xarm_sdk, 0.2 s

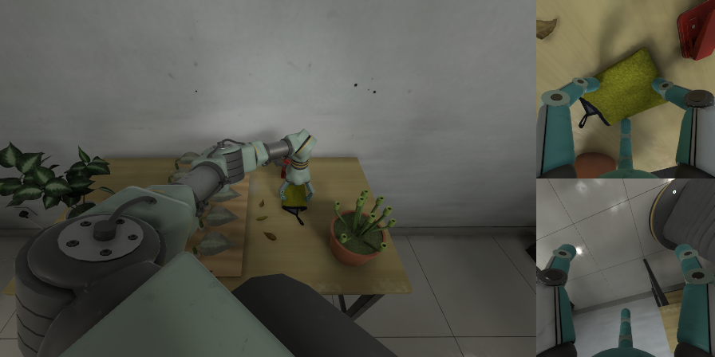R 252 -431 200, 0 0 -100, 16 99 0, 142, tips 0 -82 147, 71 41 147, -71 41 147. L 588 336 29, 0 0 -100, 80 59 0, 83, tips 0 50 147, 43 -25 147, -43 -25 147. Base. Head 40 46. Camera 87 50 703, 53 45 -72, 64 -77 0
right.set_servo_cartesian([251.8, -431.2, 200.2, 179.8, 0.0, 170.5])
right.set_gripper_position(850)
right.move_thumb(0.0, -81.8, 146.7)
right.move_index(70.7, 40.8, 146.7)
right.move_middle(-70.7, 40.8, 146.7)
left.set_servo_cartesian([588.5, 335.9, 28.5, -179.9, -0.3, 126.5])
left.set_gripper_position(499)
left.move_thumb(0.0, 49.8, 146.6)
left.move_index(43.1, -25.0, 146.6)
left.move_middle(-42.9, -24.8, 146.6)
base.move(0.0, 0.0, 0.0)
head.move(40.0, 46.2)

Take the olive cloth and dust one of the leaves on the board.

right.set_servo_cartesian([251.6, -431.1, 200.3, 179.8, 0.0, 170.5])
left.set_servo_cartesian([588.3, 335.5, 18.3, -180.0, -0.3, 126.5])
left.set_gripper_position(502)
left.move_thumb(0.0, 50.1, 146.6)
left.move_index(43.4, -25.1, 146.7)
left.move_middle(-43.3, -24.9, 146.6)
